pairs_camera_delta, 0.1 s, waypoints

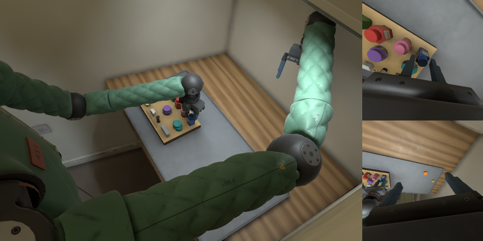R 418 -148 973, -10 75 65, 85 40 -33, 110. L 47 -25 1224, 2 58 82, 74 54 -40, 38. Camera 1085, -1 -57 -82

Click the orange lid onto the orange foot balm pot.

R: position x=+0 y=+0 z=+0 | L: position x=+3 y=-8 z=-18 rotation rx=+0.4 ry=-0.5 rz=+0.3
